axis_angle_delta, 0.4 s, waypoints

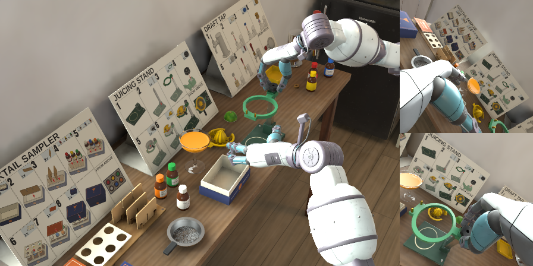R 657 -300 216, -1 0 -100, 97 -23 -1, 23, tips 21 36 153, 34 79 154, 9 81 154. L 642 23 240, 42 -84 -35, -80 -52 31, 119, tips 21 13 152, 30 -130 154, 6 -130 154. Base. Camera 423 1129 1163, 26 -74 -63, -95 -33 0

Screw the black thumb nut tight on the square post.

right rotation: -0.67 -0.13 -0.73 1.3; gripper: 2.6; thumb: 0.0 -0.1 0.0; index: 0.0 0.1 0.0; middle: 0.0 0.2 0.0
left position: 0.0 0.0 0.0; thumb: 0.0 0.0 0.0
base: 0.0 0.0 0.0
